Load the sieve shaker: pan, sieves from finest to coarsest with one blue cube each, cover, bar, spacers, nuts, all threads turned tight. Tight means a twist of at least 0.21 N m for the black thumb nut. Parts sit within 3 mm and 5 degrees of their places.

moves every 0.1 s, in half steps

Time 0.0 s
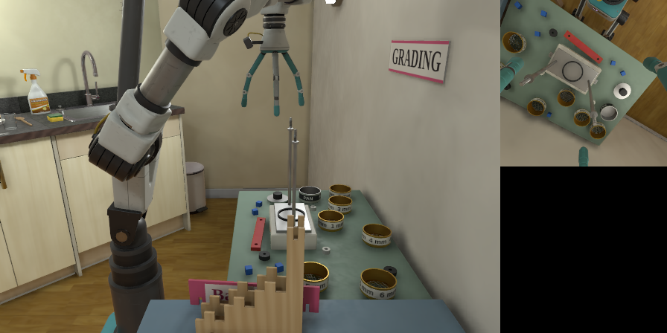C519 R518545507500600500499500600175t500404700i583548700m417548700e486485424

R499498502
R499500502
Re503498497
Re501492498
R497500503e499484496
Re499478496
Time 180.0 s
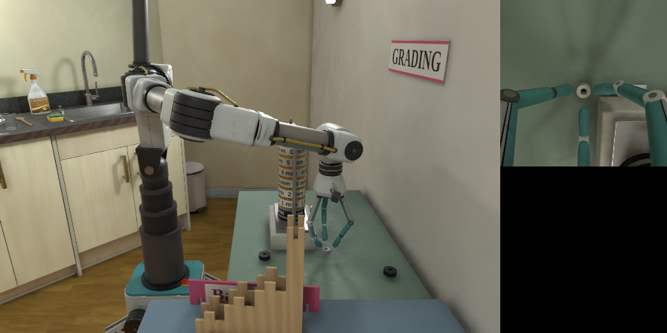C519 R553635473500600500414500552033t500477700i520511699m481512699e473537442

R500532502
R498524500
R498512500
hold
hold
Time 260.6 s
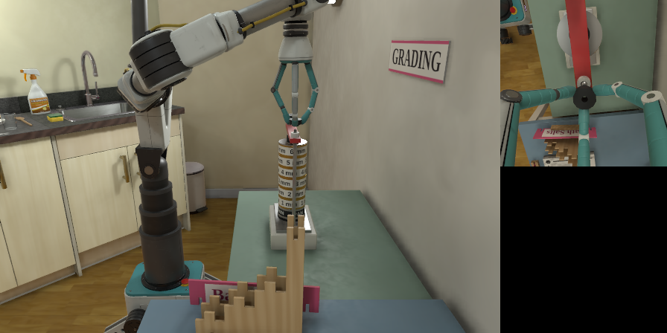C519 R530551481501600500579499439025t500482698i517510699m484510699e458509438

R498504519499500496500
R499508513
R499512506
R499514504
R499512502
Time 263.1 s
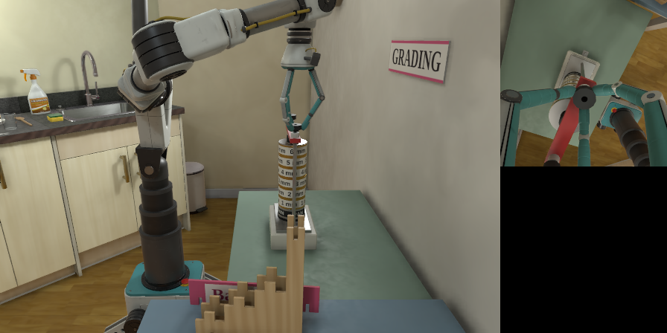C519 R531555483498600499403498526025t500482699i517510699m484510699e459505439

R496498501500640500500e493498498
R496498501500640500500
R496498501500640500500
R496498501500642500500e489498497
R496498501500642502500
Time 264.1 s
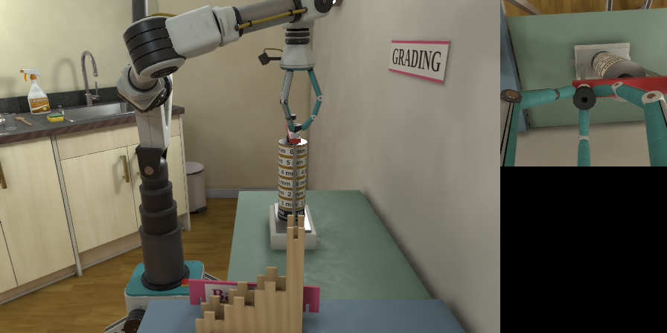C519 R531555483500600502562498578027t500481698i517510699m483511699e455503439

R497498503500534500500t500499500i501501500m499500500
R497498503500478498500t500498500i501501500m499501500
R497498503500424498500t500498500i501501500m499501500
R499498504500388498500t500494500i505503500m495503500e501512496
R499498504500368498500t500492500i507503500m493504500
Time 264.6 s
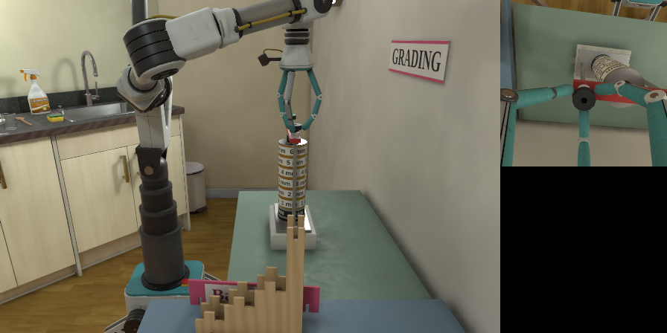C519 R531555483500600503533498594037t500476699i521513699m479513699e455504438

R499496502499360496500t500493500e501508498
R497496503499358496500t500496501
R497496503499356496500
R499498502500356498500e504508499
R499498502500356498500
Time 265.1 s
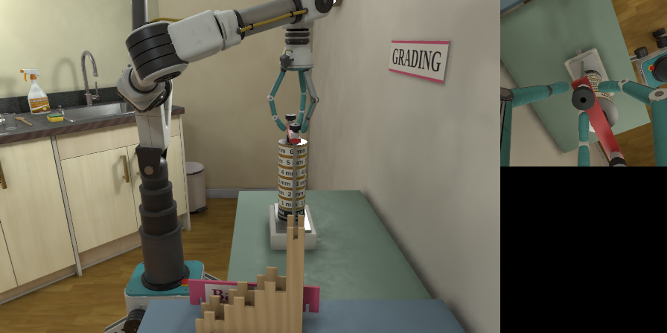C519 R531555483499600503435498576047t500470700i526515699m474515699e456506438

R499498502500358498500
R497496503499358496500e501508498
R499496502499358496500
R497496505499356496500
R497498505500356498500
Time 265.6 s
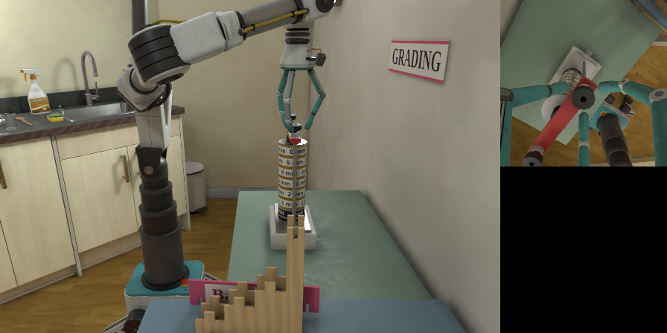C519 R531555483499600502402500483047t500470700i526515699m474515699e457507438

R499498502498356499500e501510498
R499498502498358499500
R497496503500358498500e498502499
R497496503500358498500
R497496503500356498500
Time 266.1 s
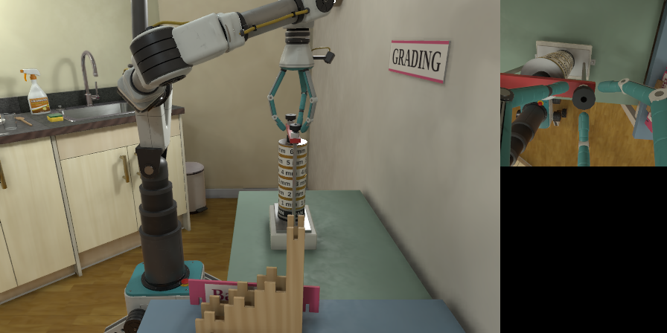C519 R531555483500600500465500406047t500470700i526515699m474515699e458507438

R499496502500356498500
R497498503500356498500e499512496
R499498502500358500500
R497496503500358498500
R497496503498358499500e500506498
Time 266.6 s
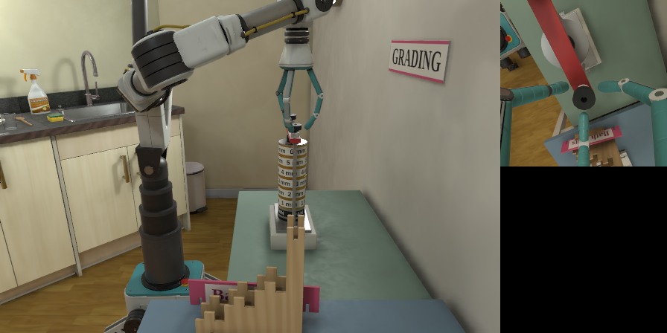C519 R531555483500600500564500423047t500470700i526515699m474515699e459509438

R497498503498356499500
R499496502498356500500
R499496502500360500500t500503500i498499500m501499500
R499498502500380500500t500508500i493496500m506496500e500508498
R497498503500406500500t500512500i490494500m509494500
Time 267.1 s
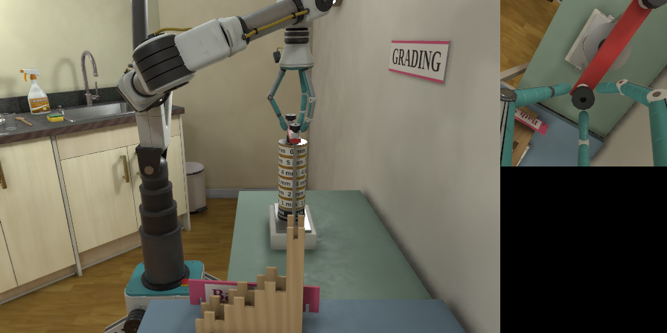C519 R531555483501600500599499510037t500476700i521512699m477513699e459511438

R497498503500444500500t500512500i490495500m509494500
R497496503500472500500t500505500i496498500m509495500
Rt500503499i497497499m503499499
R499498502t500509496i490492496m511495496
Rt500516494i482488492m518491492
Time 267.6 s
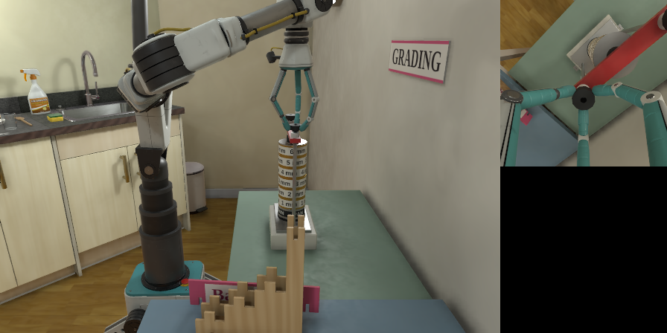C519 R531555483501600501596499528026t500481699i516510699m482510699e459511438

Rt500517494i480487491m520489492
R499496502498512500500i481487492
R499496502498536500500
R499496502500568500500
R497496503500602500500e493496498
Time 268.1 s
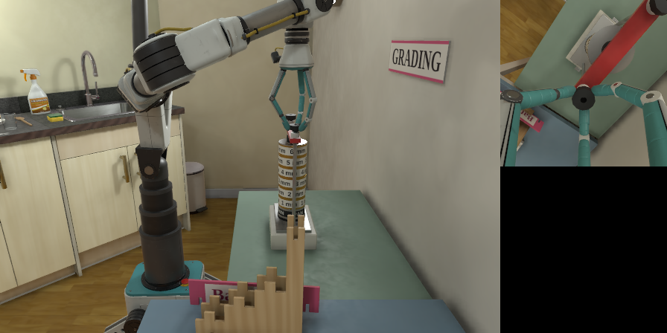C519 R531555483500600500600500504025t500482699i516509699m484511699e460511438

R497496503500626498500
R497496503500638500500
R497496503500642500500m517487493e496498499
R499496502500642500500
R497496503500642500500e496492501
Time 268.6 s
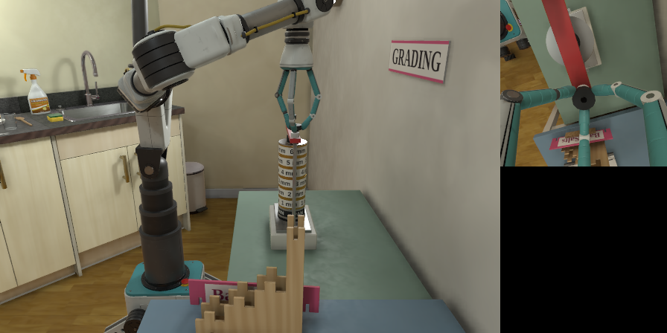C519 R531555483500600500558500418025t500482699i516509699m484511699e459509438

R497496503500642500500
R497496503500644500500
R497496503500644500500e496498499
R497496503500644500500
R497496503500644500500i480488492m516486493
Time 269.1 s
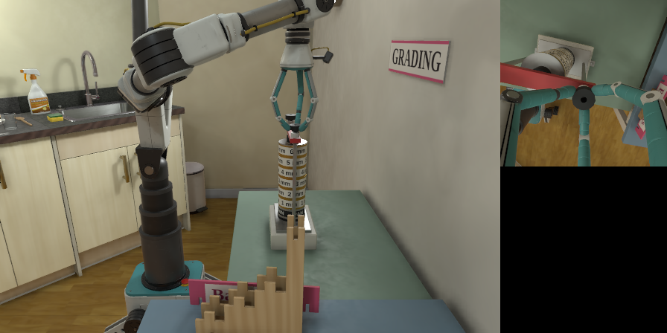C519 R531555483500600500458500409025t500482699i517509699m484511699e459508438

R497496503500642500500e496492501
R497496503500642500500
R497496505498642500500
R497498505500644500500
R497496505500644500500e494494499
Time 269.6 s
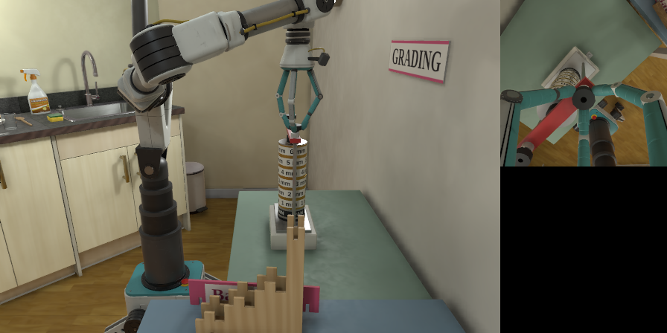C519 R531555483499600500400499490025t500482699i516509699m484510699e458506439

R497496503500644500500
R497496505500644500500
R497496505500644500500
R497496505500644500500e493498498
R497496503500642500500
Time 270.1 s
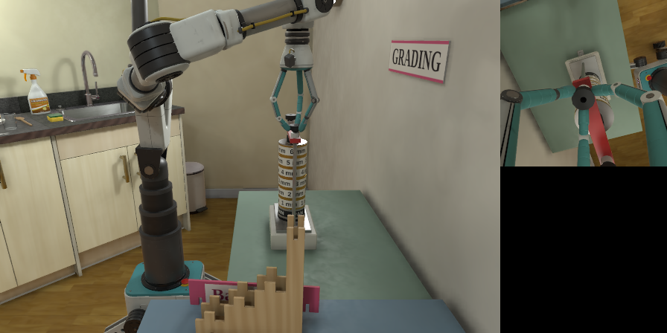C519 R531555483500600501442499582025t500482699i516509699m483510699e457505439

R497496505500642500500e492490500
R497496505500642500500
R497496505500644500500
R499498502500644500500
R499496502500632500500e491496498
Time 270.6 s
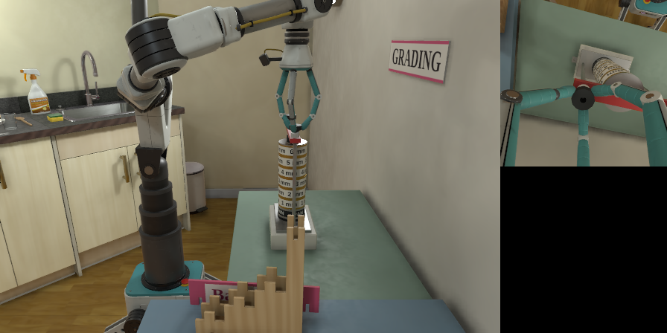C519 R531555483500600500541500591025t500481699i516509699m483509699e456503439

R499496502500608500500
Rt500508498i491494497m508493497
R497496503500508500500t500499500i500499500m500499500
R497496503500450500500i501500500m499500500
R497498503500404500500t500499500i501501500m499501500
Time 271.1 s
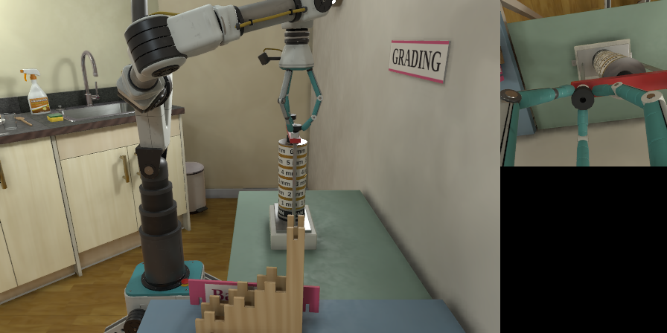C519 R531555483500600500557500582029t500479699i517510699m481510699e456502439

R499498502500374500500t500499500i502500500m499502500e501512496
R498498500500362500500t500498500i502501500m498502500
R499496502500358498500t500492500i507504500m494504500
R499498502500358500500t500492500i507504500e501508498
R499498502500358500500
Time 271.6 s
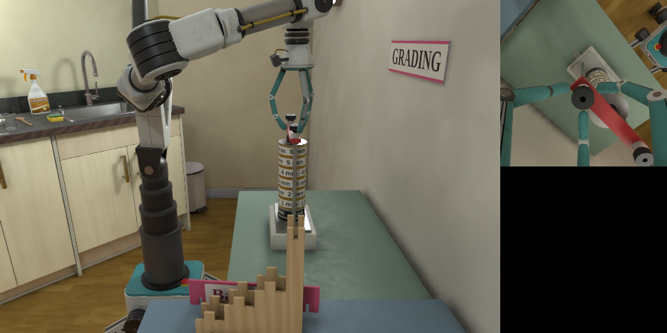C519 R531555483500600501462499593045t500470699i524514699m475514699e457504439

R499498502500356500500t500499500
R497498503500356498500
R497498503500356500500e501510498
R497496503500358500500
R499496502500358500500
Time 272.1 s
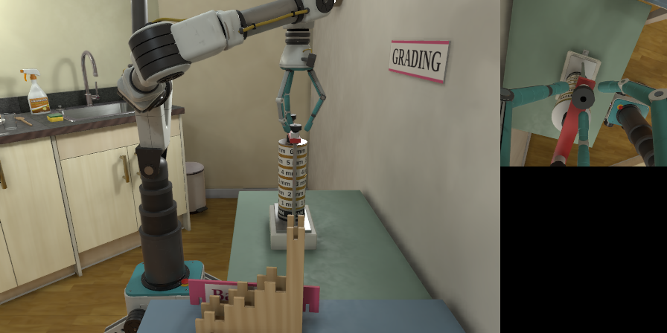C519 R531555483499600500401499514046t500470699i525515699m475514699e458506439

R499496502500358498500e501510498
R498498500500356498500
R497496503500356498500
R497498503500356500500e501508498
R497498503500358500500
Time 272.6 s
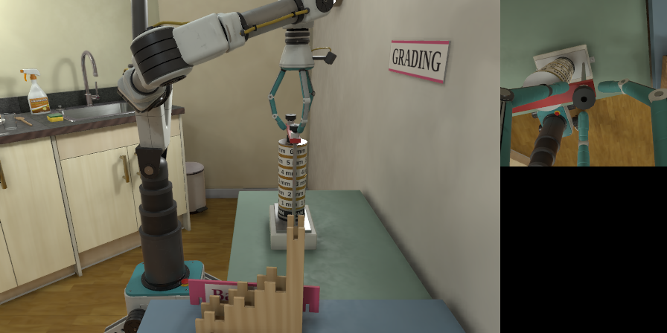C519 R531555483499600500438499421046t500470699i525515699m475514699e458507438

R497498503500358500500
R497498503500358500500
R499498502500356500500e500508498
R499496502500356500500
R499496502500356498500
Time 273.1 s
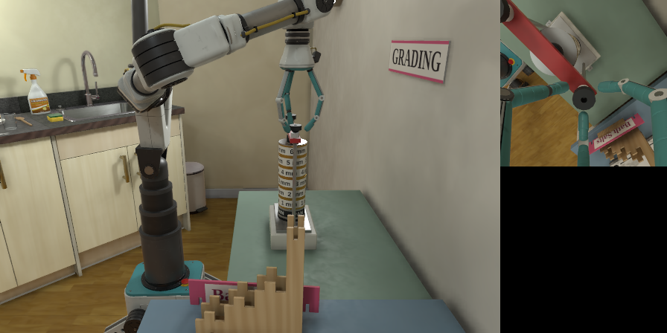C519 R531555483500600500537500407046t500470699i525515699m475514699e459509438

R497496503500358498500e497508497
R497498503500358500500
R497498503500358500500
R499498502500356500500
R499498502500370500500t500506500i496498500m504498500e497506497
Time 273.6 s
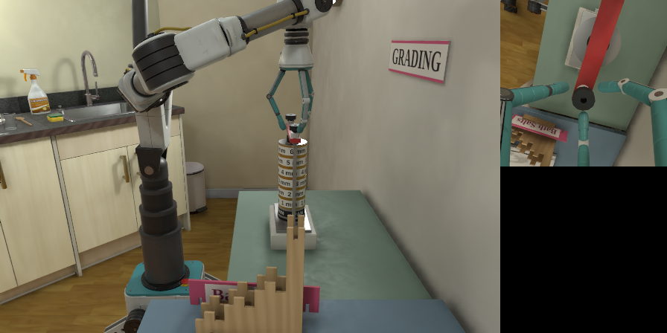C519 R531555483501600500599499485046t500470699i525515699m475514699e459510438

R499498502500392500500t500511500i491495500m509495500
R497496503500424500500t500512500i490494500m510495500
Rt500506500i491495500m509495500
Rt500504498i496498498m505497498
Rt500509496i490494495m512494495
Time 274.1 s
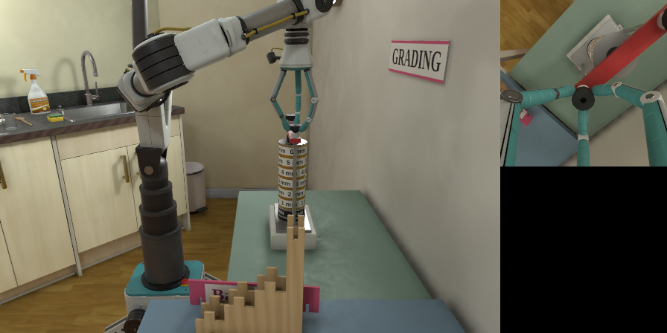C519 R531555483500600501596500527027t500481699i517510699m482510699e459510438

Rt500514495i484490493m518491493
Rm518491493
R499496502500502498500i484490494m518490493
R499496502500522498500t500513496m519490493
R499496502500548500500
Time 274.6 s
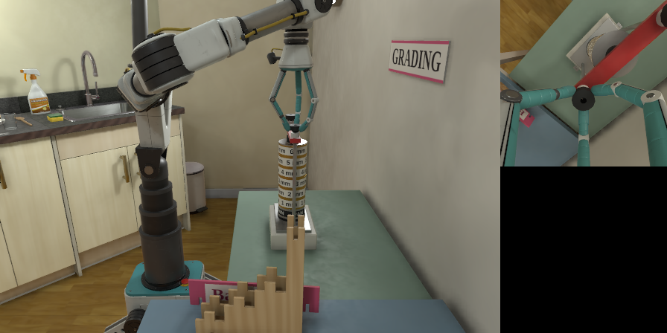C519 R531555483501600500598499521025t500482699i517508698m483510699e459511438

R499496502500586500500
R499496502500614500500i482493494m517488493e498496500
R497496503500632500500t500511497i485495496m513490495
R497496503500640500500t500509497i487497496m511491495
R499496502500644500500e498496500
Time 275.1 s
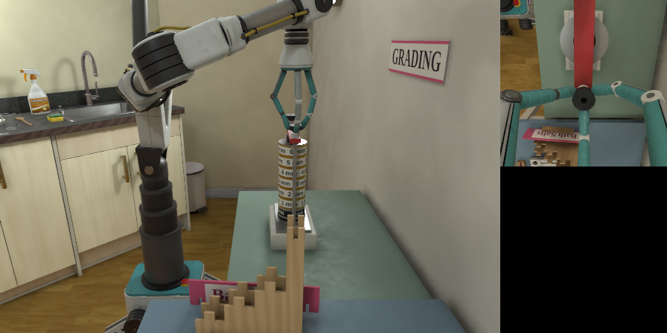C519 R531555483500600500580500440026t500482698i517509699m483511699e459510438

R499496502500644500500
R497496503500644500500m512490496e496492501
R497496503500642500500
R497496503500642500500
R497496503500644500500t500510497i484494495m514489494e496496499
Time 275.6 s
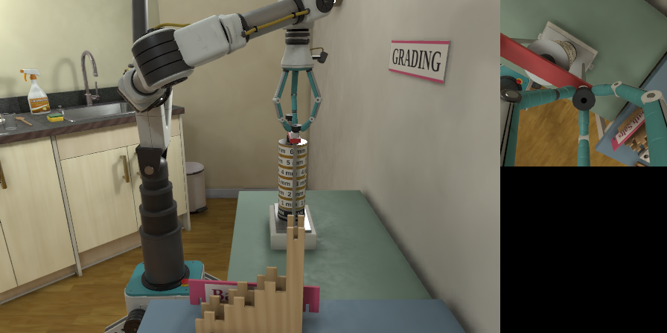C519 R531555483500600500488500401026t500482698i517509699m483510699e459508438

R497496503500644500500t500512496i482493494m516488493
R495496503500644500500t500514496i480492493m518486492
R495496503500642500500e494494499
R495496503500642500500
R495496503500644500500
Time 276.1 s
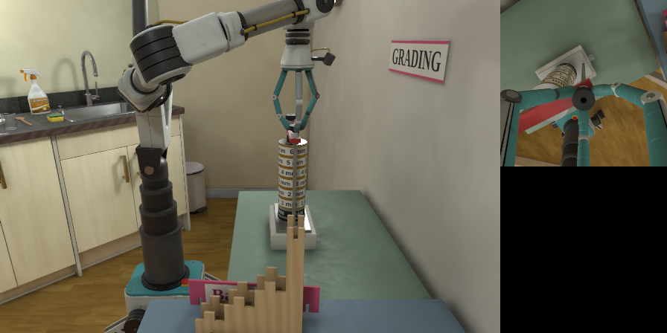C519 R531555483500600500408500460025t500482698i517509699m483510699e458507438

R495496505500644500500
R497496505500644500500e493498498
R497496505500642500500
R497496505500642500500e492490500
R497496505500642500500
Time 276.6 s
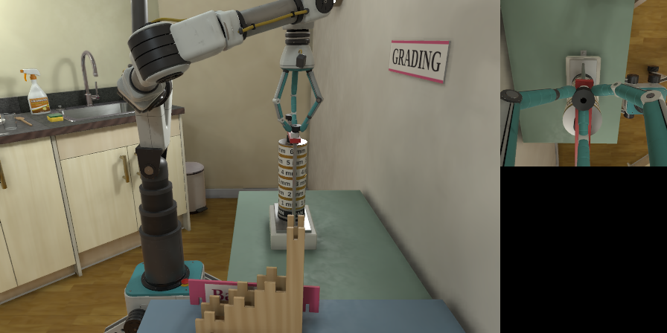C519 R531555483499600500419499559025t500482698i516509699m483510699e457506438

R497496505500644500500
R497496505500644500500
R497496505502644500500e491496498
R499496504500642500500
R499496504500642500500
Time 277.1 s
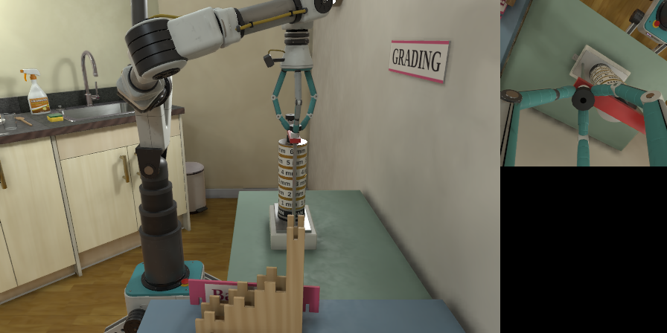C519 R530555483500600501511499599025t500482699i516509699m483509699e456504439

R499496504500640500500
R499496504500620498500e491496498
R499496502500590498500t500511497i485495495m514491495
R499496502500534500500t500504499i495498499m505497499
R499496502500480500500t500499500i501500500m499500500
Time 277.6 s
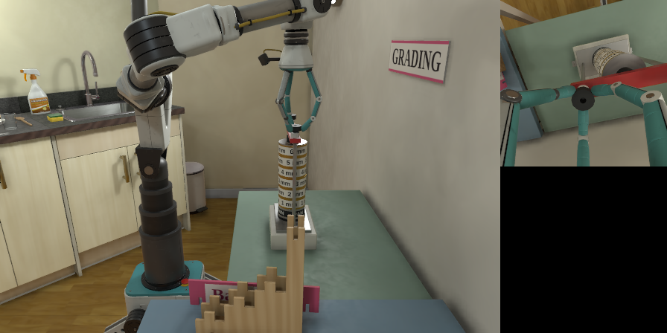C519 R531555483500600500569500572026t500481699i517509699m482510699e456502439

R499496502500424500500t500499500i501501500m499500500
R499498502500388500500t500498500i502501500m499501500
R499498502500368500500t500498500i502501500m499502500e501512496
R499498502500360500500t500495500i505503500m496504500
R499498502500358500500t500493500i507504500m494504500
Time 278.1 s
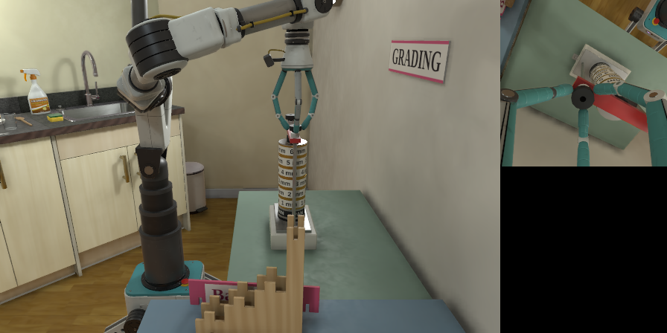C519 R531555483500600501493499600037t500475699i521512699m478512699e456504439

R497498503500356500500e501510498
R498498500500356500500
R499498502500356498500m499501500
R497496503500358498500e501508498
R497496503500358498500i501501500
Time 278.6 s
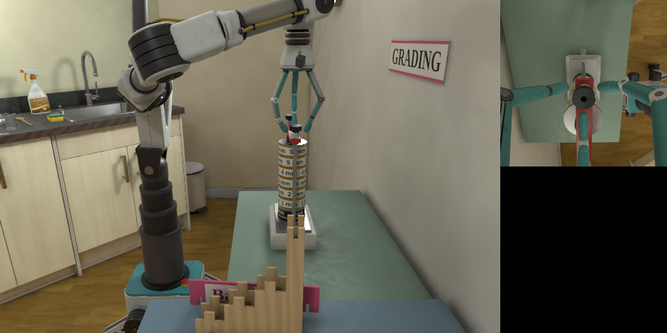C519 R531555483499600501410499544046t500471699i525514699m474515699e457506438

R497496503500358500500
R497498503500356500500
R499498502498356500500e501510498
R499498502500356498500
R497496503500358498500
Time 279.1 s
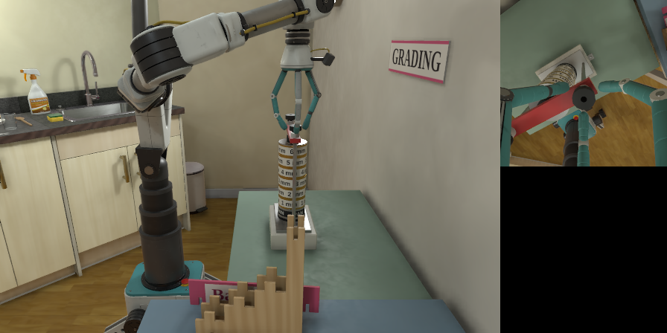C519 R531555483499600500417499444047t500471699i526515699m474515699e458507438

R497498503500358500500e497506497
R499496502500358500500
R499498502500356500500
R497496503500356500500
R497498503500356500500e499512496
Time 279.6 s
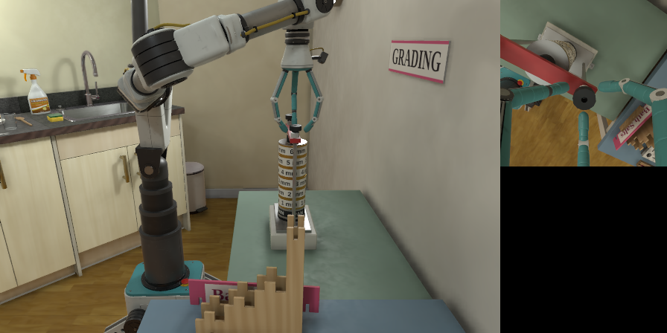C519 R531555483500600500507500400047t500471699i526515699m474515699e459508438

R497498503500358500500
R499496502500358498500
R499496502500358498500e497508497
R498498500500356500500
R497496503500356500500
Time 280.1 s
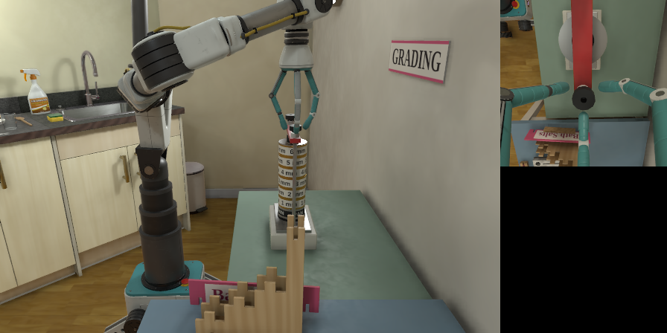C519 R531555483500600500590499456047t500471699i526515699m474515699e459510438

R497498503500360500500t500502500i498499500m502499500e497508497
R499498502500380500500t500508500i494496500m507496500
R499498502500406500500t500511500i491495500m510494500
R499498502500444500500t500511500i491495500m510494500
R497498503500472500500t500504500i491495500m504498500
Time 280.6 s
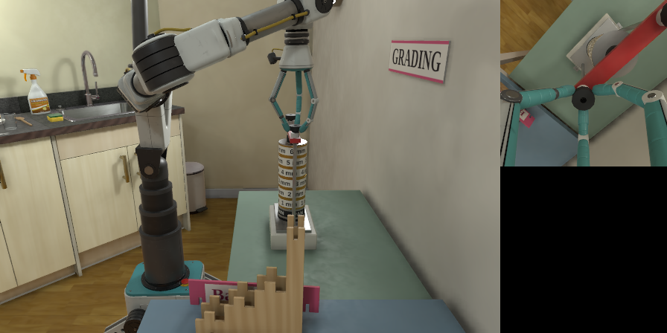C519 R531555483500600501597500526028t500480700i517510699m482510700e459511438

Rt500503499i498499499m505498498
Rt500509496i491495496m513494495
Rt500511496i489493495m516492494
R499496502
R499496502498514499500
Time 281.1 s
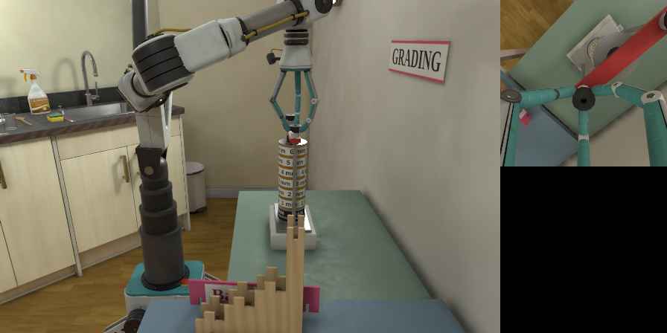C519 R531555483500600501596500528025t500481699i516509699m483510699e459511438

R499496502498536500500
R499496502500568500500
R499496502500600500500i488495496m513490495e496496499
R499496502500624500500
R497496503500638500500i487496496m512490495
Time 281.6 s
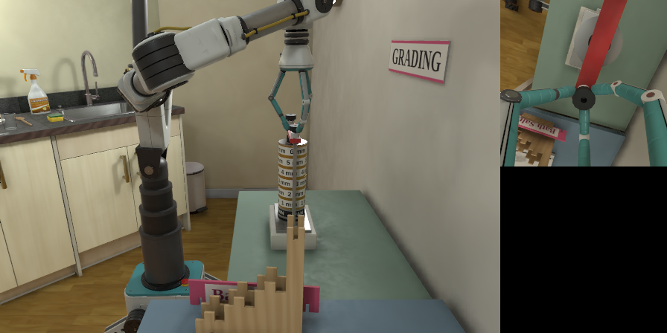C519 R531555483500600500595500467025t500481699i517508699m484511699e459510438

R499496502500642500500e496496499
R497496503500644500500
R497496503500644500500
R497496503500644500500e496496499
R497496503500642500500i486497496m512489495
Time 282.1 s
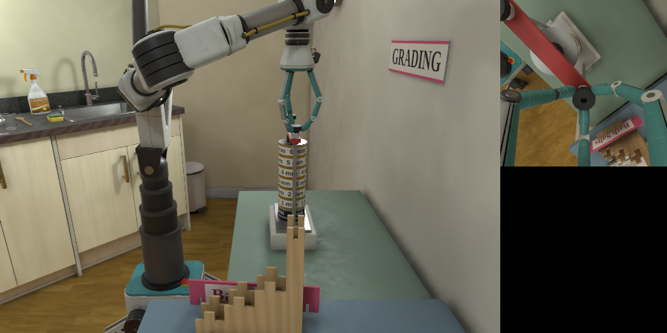C519 R531555483500600500519500402025t500481699i517509699m484510699e459509438

R497496503498642500500m513488495
R497496503498642500500t500512496i483495494m515487493e496492501
R497496503500644500500t500514496i481493494m517486493
R497496503500644500500t500515495i480493493m518486492
R495496503500644500500
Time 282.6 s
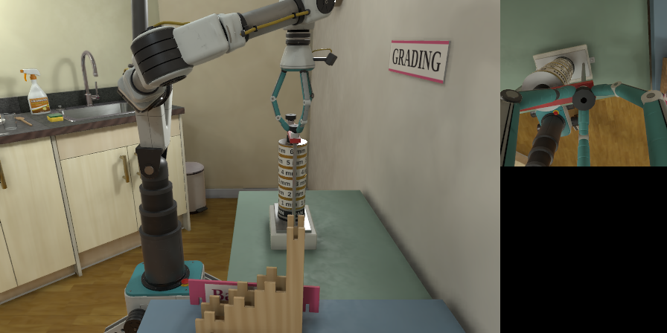C519 R531556483499600500425499434025t500482698i516509698m483510699e458507438

R495496503500642500500e494494499
R495496505500642500500
R495496505500642500500
R495496505500644500500
R497496505500644500500e494494499
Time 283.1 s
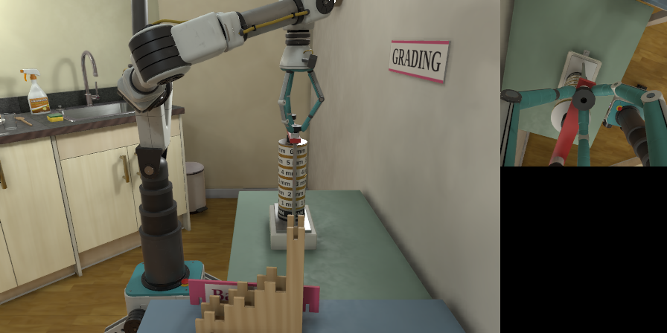C519 R531556483499600501405499532025t500482698i517509698m483510699e458506438

R497496505500644500500
R497496505500642500500
R497496505500642500500
R497496505500642500500e494494499
R497496505500644500500
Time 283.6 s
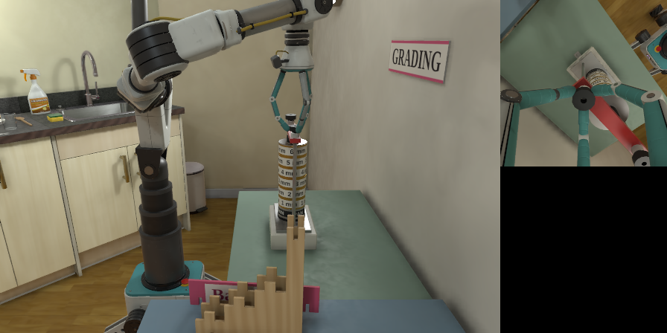C519 R531556483500600501479499598025t500482698i516509698m483510699e457505438

R497496505500644500500
R499496504500644500500
R499496504500630500500e494494499
R499496504500608500500
Rt500507498i490497497m510493497
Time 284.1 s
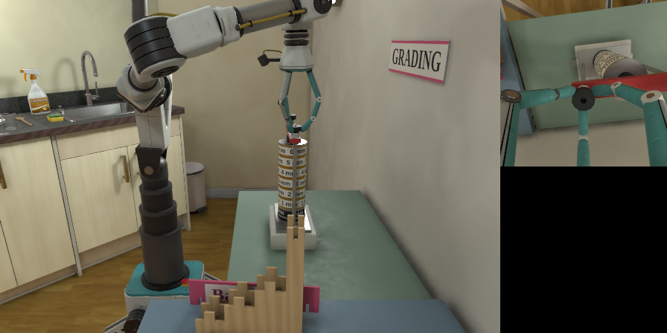C519 R530556483500600500566500575025t500482698i516509698m483509699e456503439

R499496502500508500500t500501500i500500501m501500500
R499496502500450500500t500499500i501500500m499501500
R499496502500404500500t500499500i501501500m499501500
R499498502500376500500t500499499i502501499m499501499e499514494
R499498502500362500500t500498500i503502500m498501500
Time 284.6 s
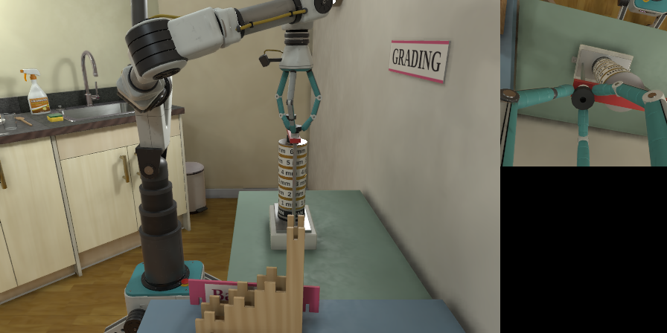C519 R531556483500600501523499597031t500478698i518510698m481511699e456504439

R499498502500358500500t500493500i507504500m494504500
R497498503500356500500t500492501i506504501e501510498
R499498502500358500500i505503501
R497498503500358498500m498501500
R499496502500358498500m499501500e501508498
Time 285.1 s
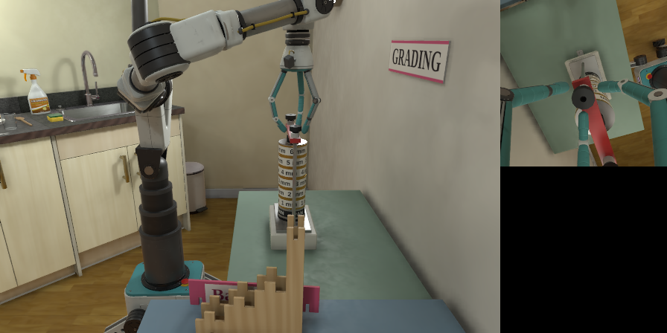C519 R531556483500600501428499569046t500470699i525514700m475514699e457505439

R497498503500356500500
R497496503500356500500
R497498503500356500500e504508499
R499498502500356498500
R499496502500358498500
